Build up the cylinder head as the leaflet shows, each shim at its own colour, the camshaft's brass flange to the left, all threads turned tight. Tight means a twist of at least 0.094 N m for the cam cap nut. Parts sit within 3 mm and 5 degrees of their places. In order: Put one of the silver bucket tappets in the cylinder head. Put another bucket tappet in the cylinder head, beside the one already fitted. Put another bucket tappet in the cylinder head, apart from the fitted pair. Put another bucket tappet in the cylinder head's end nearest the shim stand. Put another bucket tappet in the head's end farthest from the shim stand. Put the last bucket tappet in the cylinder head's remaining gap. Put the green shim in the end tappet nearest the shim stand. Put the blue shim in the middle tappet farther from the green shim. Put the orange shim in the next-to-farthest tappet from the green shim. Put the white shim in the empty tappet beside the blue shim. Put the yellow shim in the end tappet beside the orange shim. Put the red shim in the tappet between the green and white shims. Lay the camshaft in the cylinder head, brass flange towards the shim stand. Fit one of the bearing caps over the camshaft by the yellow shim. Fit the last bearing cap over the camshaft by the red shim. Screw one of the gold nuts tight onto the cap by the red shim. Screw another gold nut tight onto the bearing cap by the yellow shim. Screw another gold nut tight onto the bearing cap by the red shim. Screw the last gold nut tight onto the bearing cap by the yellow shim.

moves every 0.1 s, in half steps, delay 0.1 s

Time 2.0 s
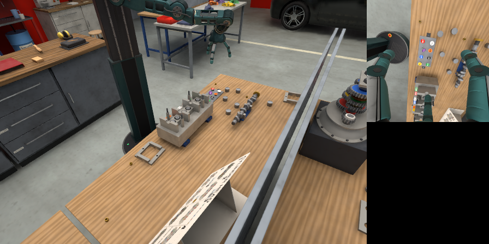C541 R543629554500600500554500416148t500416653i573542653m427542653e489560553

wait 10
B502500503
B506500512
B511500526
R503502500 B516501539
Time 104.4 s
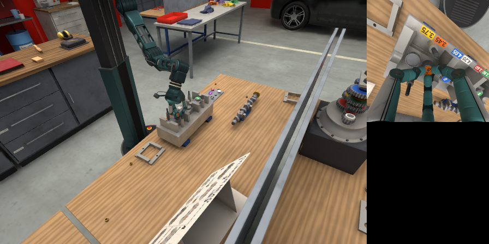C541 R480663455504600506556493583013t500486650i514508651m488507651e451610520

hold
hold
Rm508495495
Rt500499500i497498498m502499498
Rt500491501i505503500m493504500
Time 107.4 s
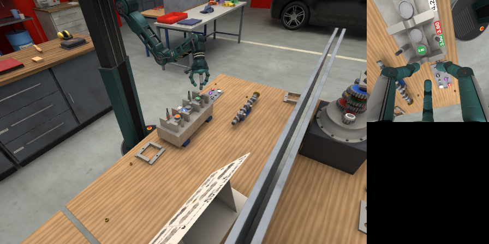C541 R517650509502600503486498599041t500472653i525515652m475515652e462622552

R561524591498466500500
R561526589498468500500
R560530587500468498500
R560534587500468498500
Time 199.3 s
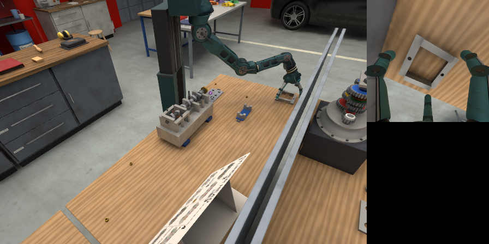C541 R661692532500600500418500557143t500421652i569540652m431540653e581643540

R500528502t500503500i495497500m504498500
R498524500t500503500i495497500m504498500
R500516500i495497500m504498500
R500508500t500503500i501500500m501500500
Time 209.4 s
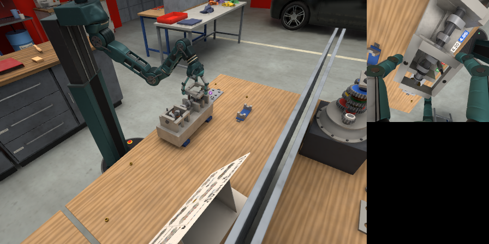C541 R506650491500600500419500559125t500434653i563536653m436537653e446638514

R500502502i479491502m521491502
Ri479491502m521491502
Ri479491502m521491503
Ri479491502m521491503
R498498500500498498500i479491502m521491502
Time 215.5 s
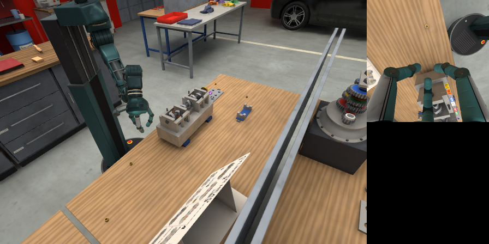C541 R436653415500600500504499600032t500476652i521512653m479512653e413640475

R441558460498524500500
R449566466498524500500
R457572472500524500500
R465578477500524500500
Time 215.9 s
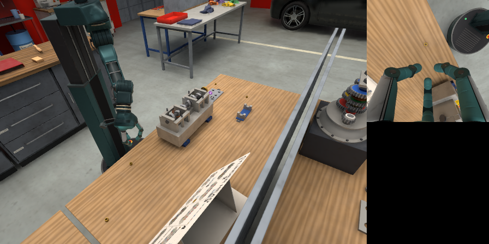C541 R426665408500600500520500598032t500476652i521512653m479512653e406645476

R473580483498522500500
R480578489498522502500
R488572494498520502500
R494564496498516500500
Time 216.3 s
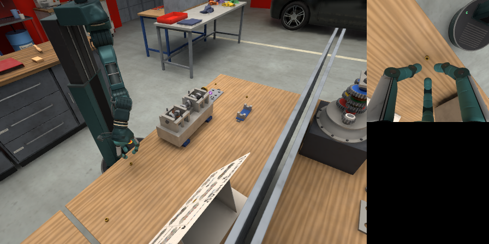C541 R420684405500600500538500593032t500476652i521512653m479512653e403648479

R498552498500510500500
R498538500
R500518500
hold
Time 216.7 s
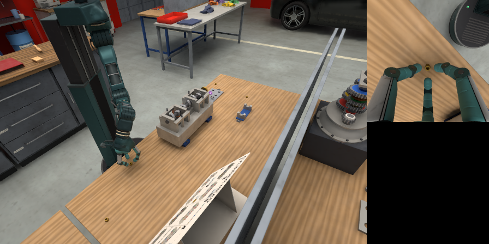C541 R420693405500600500542500591032t500476652i521512653m479512653e403649480

hold
hold
hold
R500510500t500505500i495497500m505497500
R500520500
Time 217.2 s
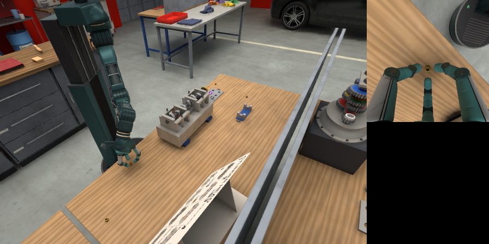C541 R420694405500600500542500591027t500478652i519511653m481511653e403649480

R500520502t500505500i495497500m505497500
R500514500t500505500i495497500m506497499
Rt500505500i495497500m505497500
Rt500505500i495497500m505497500
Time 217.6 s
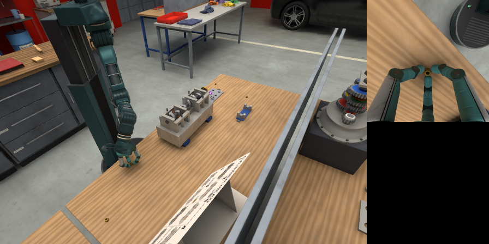C541 R420697404500600500542500591015t500484652i514508653m487508653e403650481

Rt500505500i495497500m505497500
Rt500505500i495497500m505497500
Rt500502498i496498497m504498497
Rt500505496i492495494m508495494
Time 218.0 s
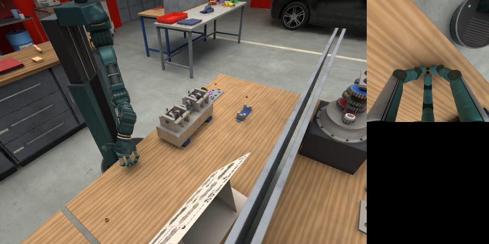C541 R420696404500600500542500591010t500486653i511507654m489506654e403650481

Rt500509495i488493492m512493492
Rt500508496m511494494
Ri489494494
R502498500
R510484496500498500500
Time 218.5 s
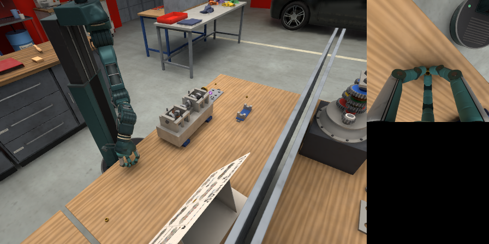C541 R420697404500600500542500591008t500487652i511506652m490506652e403650481

R522468491500496500500
R547460482500492500500
R571460477500488500500
R591460477500486500500
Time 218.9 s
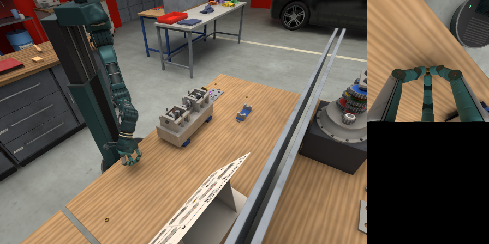C541 R427690402500600500538500593008t500487652i511506652m490506652e408644476

R601462482500486500500
R605462488498486500500
R604462496498486498500
R604464504500486498500
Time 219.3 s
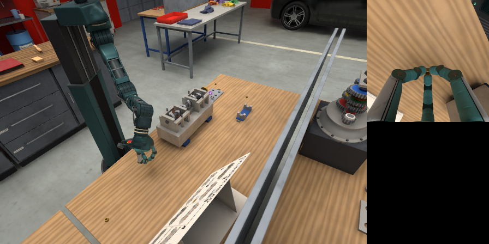C541 R452681398500600500526500597008t500487652i511506652m490506652e421630471

R604464512500484500500
R601466522500478500500
R597468529500472498500
R585472531500466498500
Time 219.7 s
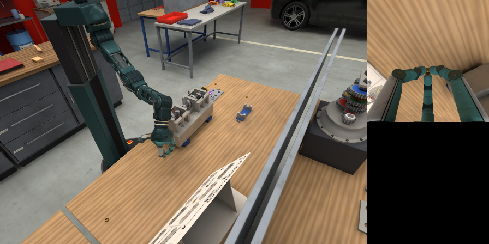C541 R474674403500600500510500599008t500487652i511506652m490506652e433615470

R571474533500462500500
R569474538500462500500
R572472545500466498500
R574470555500474498500
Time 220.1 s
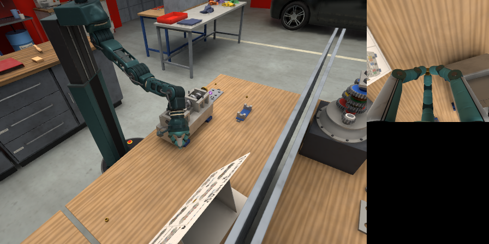C541 R490668411500600500483500598008t500487652i511506652m490506652e440611475

R576470567500484498500
R573470577500492500500
R569468583500500500500
R561466586500510500500
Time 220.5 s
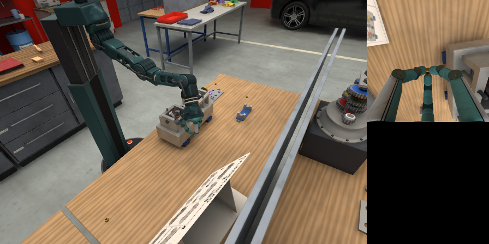C541 R505661427500600500475500597008t500487652i511506652m490506652e448608483

R553468592500518500500
R545470596500514500500
R536470599
R526472603502496500500
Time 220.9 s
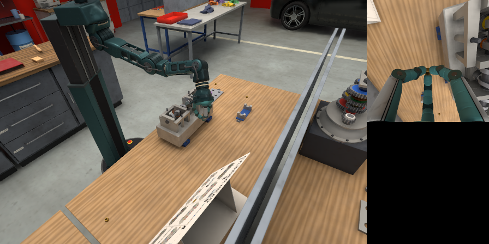C541 R516655447500600500484501599008t500487652i511506652m490506652e455609495

R518472607502488500500
R508474606500486500500
R502478606500486502500
R495482598502486502500
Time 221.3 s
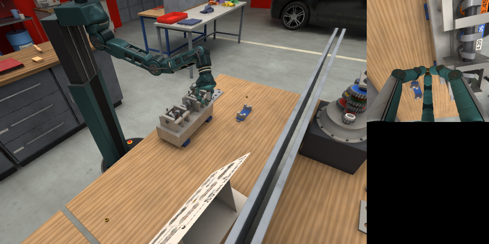C541 R518649468501600499476501597008t500487652i511506652m490506652e456618507

R489490584502488502500
R490506556502492500500
R493518530
R498514510500498500500
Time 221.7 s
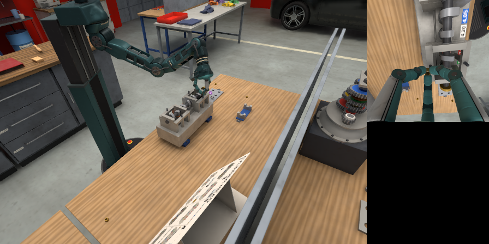C541 R516649484501600500469500595008t500487652i511506652m490506652e455625514

R500504502500498502500
hold
R500500500
hold
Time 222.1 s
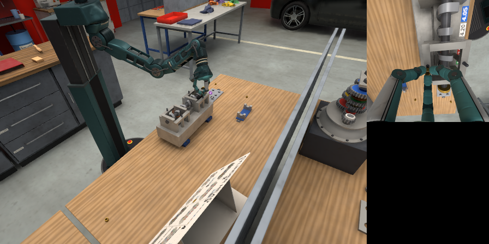C541 R516650484500600500468500595008t500487652i511506652m490506652e455625514

R500504500
R502508500502500500500
R502510500
R500508500
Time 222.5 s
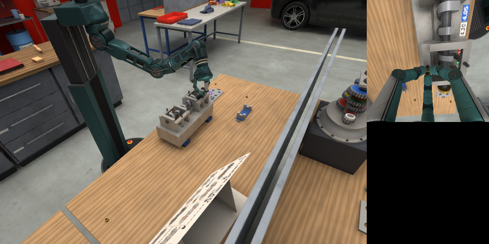C541 R516652484500600501468499595008t500487652i511506652m490506652e455625514

R500510500
R500510500
R500510500
R500510500
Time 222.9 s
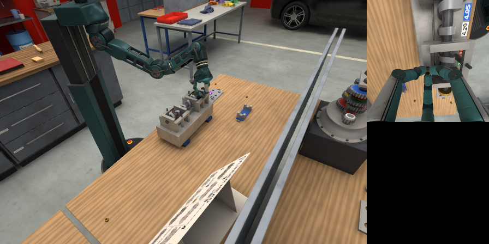C541 R516654484500600501468499595008t500487652i511506652m490506652e454626514

hold
hold
R500500500498500500500t500506498i492495496m508495496
R500500500498496500500t500502499i497498499m503498499
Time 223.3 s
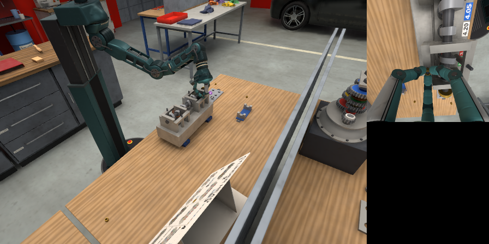C541 R516654484500600501468499595008t500487652i511506652m490506652e454627514

R500500500498472500500t500499500i501500500m499500500
R500502500500446500500i501501500
R500502500500432500500t500498499i501501499m498501499
R500500498500434500500t500498499i502501499
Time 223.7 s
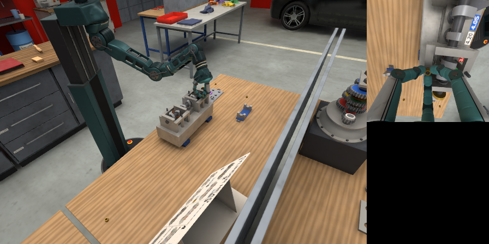C541 R516654484500600500434500575013t500484652i513507652m488507652e451631513

R506500492500460500500t500496500i503502500m497502500
R514500491t500497500i503502500m497502500
R520500507502498500500t500499500
R517498527t500501500
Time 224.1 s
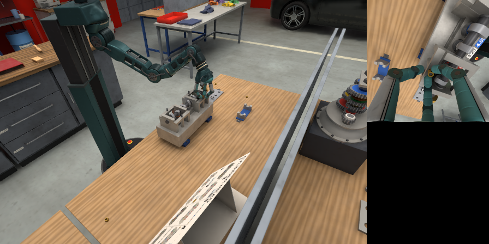C541 R519654484499600500425500566021t500482652i518510653m485509652e451630512

R493500534i498499499m501500500
R469500529i493496498
R460502503i492496497
R465500473t500499500i498499499m499501500
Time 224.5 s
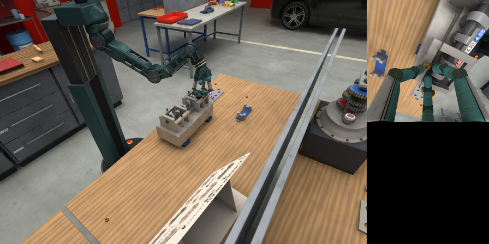C541 R515654488501600500424501565021t500478654i515508652m485508652e449634514

R482502451500502502500t500503499
R500504448t500508498i502501501
R529498473
R546498500t500501500
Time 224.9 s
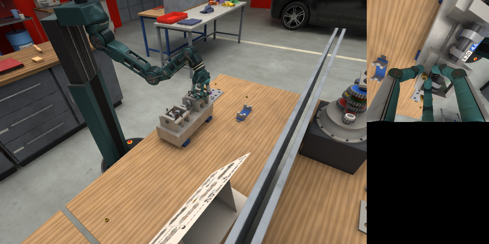C541 R516654481500600501425500566024t500483652i516509652m477513654e450632510

R541502525t500499500m508495497
R519504541
R485500541t500499500m502499500
R461500537i494496498
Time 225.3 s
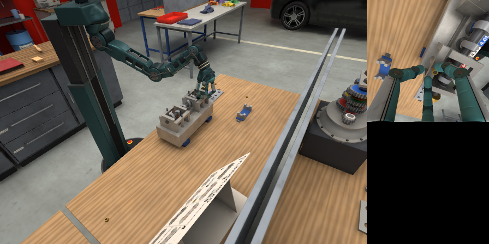C541 R519654486500600500425500566024t500482652i522513654m484509652e451631513

R458500509i493496497m499500500
R467502477i498499499
R484504451
R502504446t500508497
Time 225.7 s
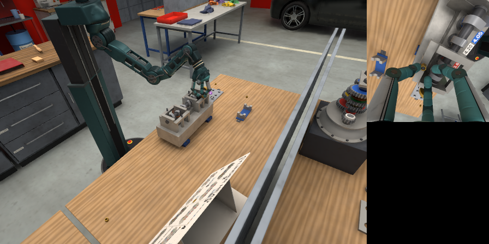C541 R514655482500600500425500566022t500480653i516509652m483510652e448635511

R527496471t500505498
R544498500t500501500m504498499
R539502525m508495498
R519502541m506497498
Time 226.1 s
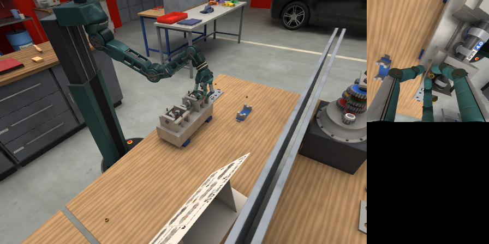C541 R520654483500600500425500566022t500482652i517510652m482510653e452629511

R485500541t500499500m502499499
R461502537
R458500509i493496498m499501501
R467500477i498499500
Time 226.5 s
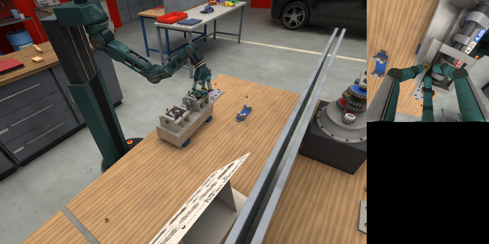C541 R515654489501600500425501566024t500477654i517510652m484509652e449635514

R484504449t500505499
R502504446t500509498
R529496473t500506498
R546496500t500501499m504498498
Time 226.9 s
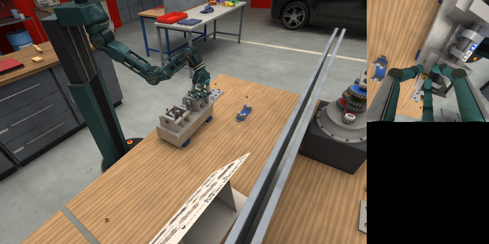C541 R515654481500600501425499566026t500482652i516509653m477514655e450632510

R541502525t500499500m508495497
R517504541
R483500541m501499499
R461502537i494497498
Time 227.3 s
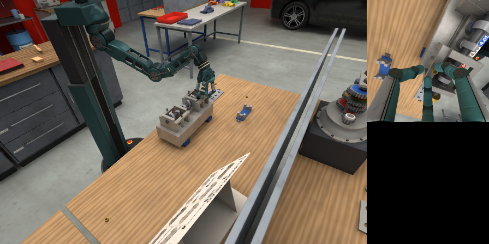C541 R518654486500600500425500567024t500482652i521512654m484509652e451631513

R460500509i493496497m499500500
R467502477i498499499
R484504449
R502502446t500508497
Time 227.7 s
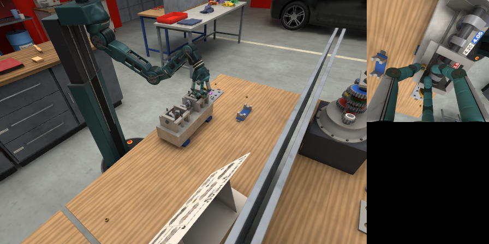C541 R514655484500600500425500566023t500478653i516509652m484509652e448635511

R527496473
R544498500t500501500
R541502525m508495497
R519502541
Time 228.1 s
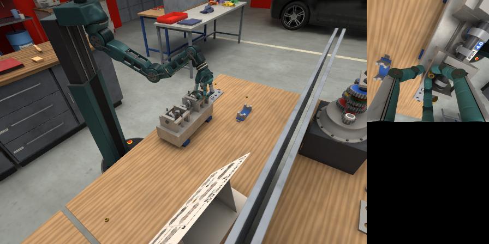C541 R520654483500600500425500566022t500482652i517510653m482510653e452629511

R485500541t500499500m502499500
R461502537
R458500509i493496497m499500500
R467502477i498499499
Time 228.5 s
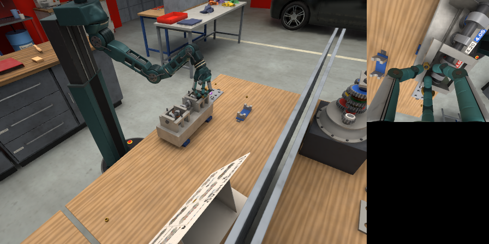C541 R514654488501600500425501566025t500475654i516509652m484509652e449634514

R484504451t500505499
R504504448t500509498
R529498473
R544498502t500501499m504498499
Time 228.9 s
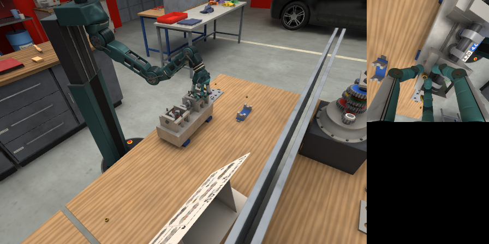C541 R515654481500600501425499566025t500482652i516509652m477513654e450632510

R539502525t500499500m508495498
R519502541
R484500541i499500500m501499499
R461502537t500499500m499500500
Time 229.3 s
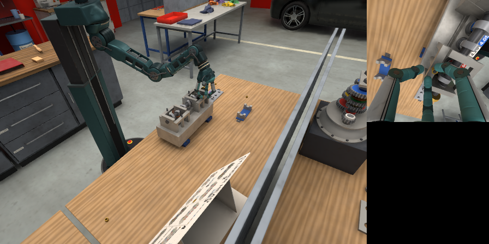C541 R519654486500600500425500567024t500482652i522512654m484509652e451631513

R458500509i493496498
R467502477i498499499
R484504449t500504499
R502504446t500508498i501500500
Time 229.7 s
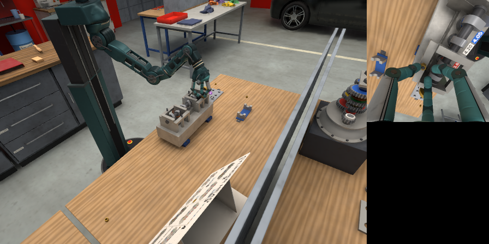C541 R513655484500600500425500566024t500477653i516509652m483510652e448635511

R529498471t500506498
R546498502t500501500m504498499
R541502525m508495497
R517504541
